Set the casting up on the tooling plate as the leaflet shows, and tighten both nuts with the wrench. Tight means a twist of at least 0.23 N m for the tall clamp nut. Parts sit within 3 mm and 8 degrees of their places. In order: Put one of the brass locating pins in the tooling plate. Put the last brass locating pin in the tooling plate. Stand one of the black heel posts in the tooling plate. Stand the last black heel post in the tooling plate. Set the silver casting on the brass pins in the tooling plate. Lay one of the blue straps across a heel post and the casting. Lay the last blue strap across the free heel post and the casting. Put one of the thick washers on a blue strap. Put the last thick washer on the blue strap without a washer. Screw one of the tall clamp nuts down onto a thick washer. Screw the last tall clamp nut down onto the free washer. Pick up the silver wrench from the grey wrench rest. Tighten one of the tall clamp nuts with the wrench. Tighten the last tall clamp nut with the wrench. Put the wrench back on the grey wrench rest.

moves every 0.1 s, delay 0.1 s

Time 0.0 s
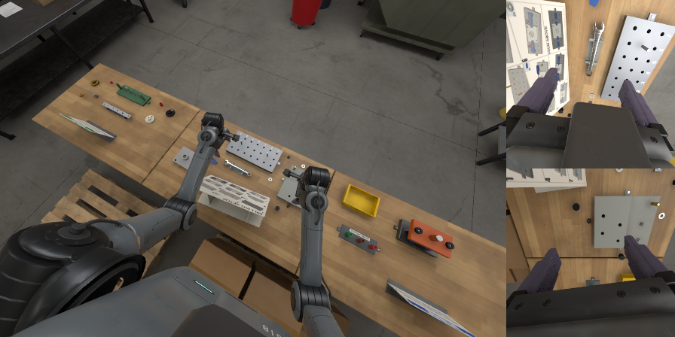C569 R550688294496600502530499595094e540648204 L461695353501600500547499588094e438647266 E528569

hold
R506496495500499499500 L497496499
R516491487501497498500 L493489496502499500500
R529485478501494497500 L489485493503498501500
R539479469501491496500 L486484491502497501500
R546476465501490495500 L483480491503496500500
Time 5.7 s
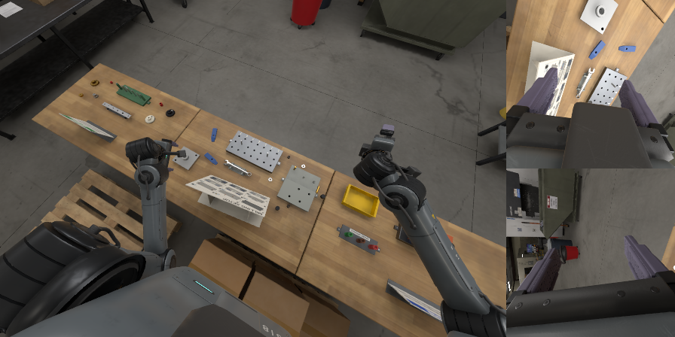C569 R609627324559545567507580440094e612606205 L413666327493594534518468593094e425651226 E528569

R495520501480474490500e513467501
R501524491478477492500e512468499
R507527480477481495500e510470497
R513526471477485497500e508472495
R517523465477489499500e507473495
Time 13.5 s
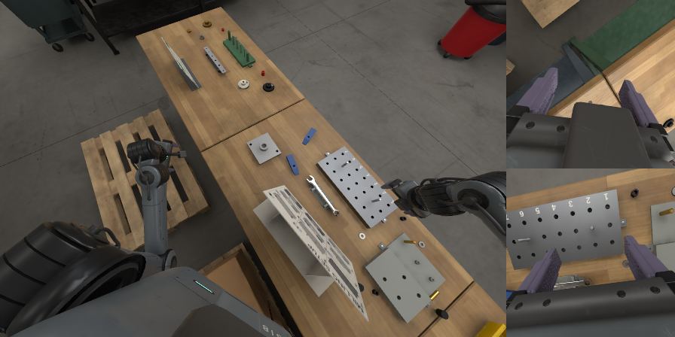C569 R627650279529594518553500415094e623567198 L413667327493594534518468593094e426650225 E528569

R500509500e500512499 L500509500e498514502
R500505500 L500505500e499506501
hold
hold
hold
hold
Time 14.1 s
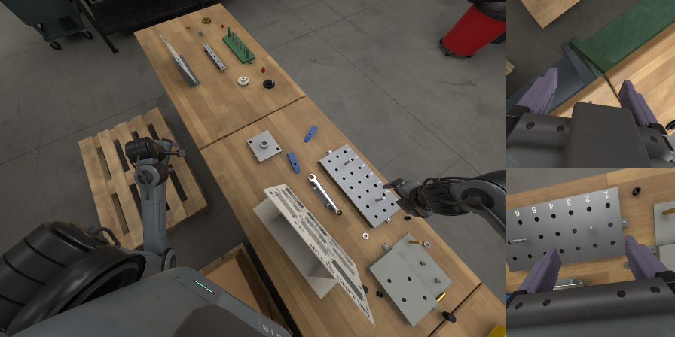C569 R627649279529594518553500415094e623567198 L413666327493594534518468593094e425651226 E528569

E496500
E478498
E449496
E416493
E387490
E366488
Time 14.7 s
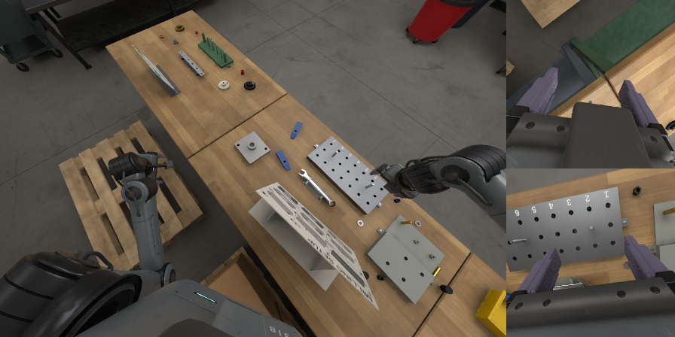C567 R613649308524594525572500430094e629568228 L394666303485594531495468595094e429651208 E514568

E355488
E356488
E368489
E390490
E421493
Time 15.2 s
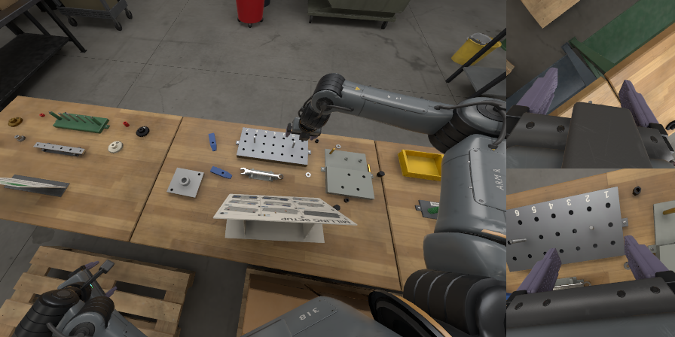C564 R541650363503594534600500492094e604569311 L375667219469594515436468570094e463652168 E474564

hold
hold
hold
hold
hold
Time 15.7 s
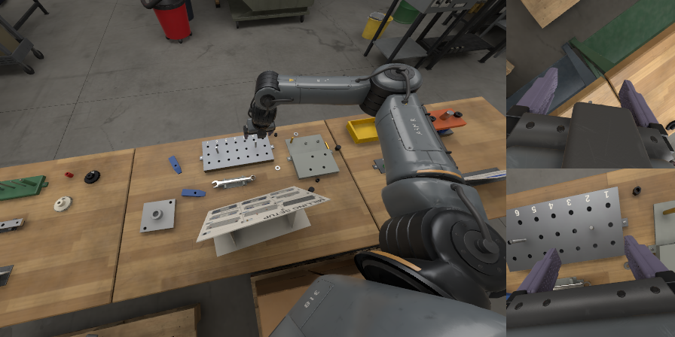C563 R504650368493594534598500520094e579569336 L384668185466594506419468550094e483652160 E459563

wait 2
R511504503500502500460
R524509507500505500460
R536514511500508500460
R544517514500509500500
R548520515501510500500
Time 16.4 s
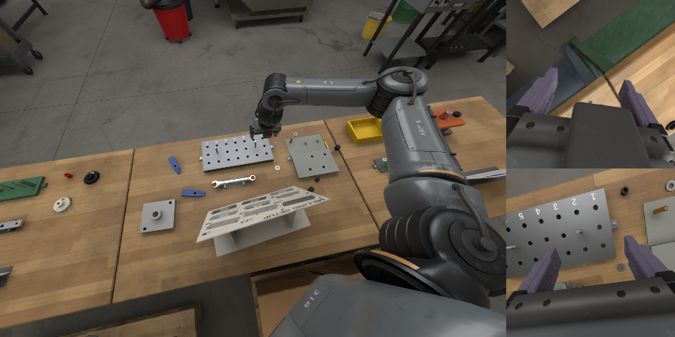C563 R514654371496594534599500512094e586571335 L384668185466594506419468550094e483652160 E459563

R549521515501510500500
R547522515501510500500
R545523514501510500460
R539523512501508500460
R532521510501507500500
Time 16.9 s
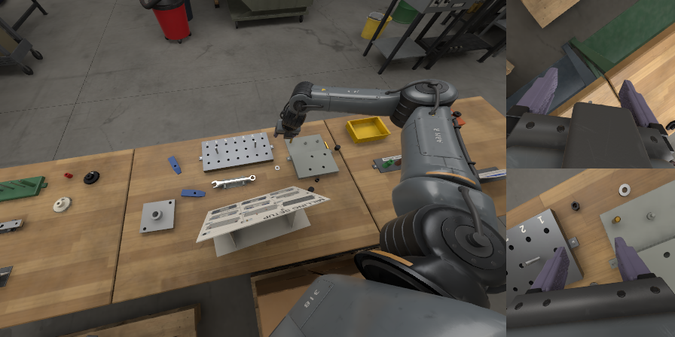C563 R540666379502594535600500493061e602574329 L384668185466594506419468550094e483652160 E459563

R522516507500505500500
R515511505500503500500
R507506503
hold
hold
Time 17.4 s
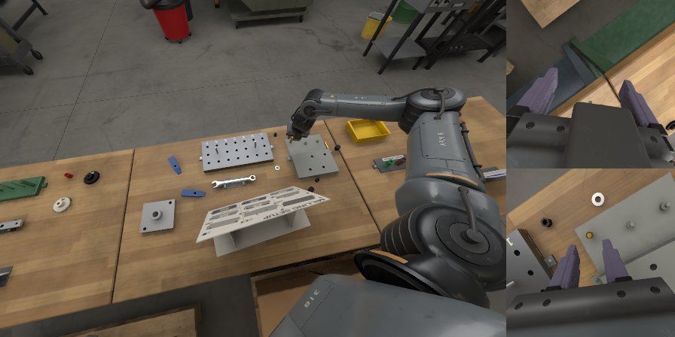C563 R551674383505593535599500485036e606576327 L384668185466594506419468550094e483652160 E459563

R500511504500501500500e492500504
R500521508
R500522509
R501520507
R502516506
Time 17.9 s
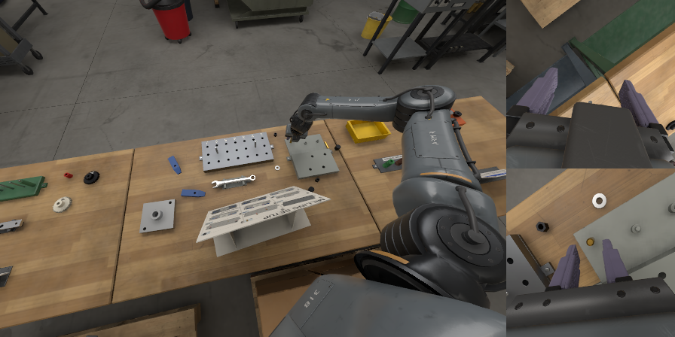C563 R551682386506593535599500484036e601578329 L384667185466594506419468550094e483652160 E459563

R501512505501500500500
hold
hold
R500500500
R500500500500500500472
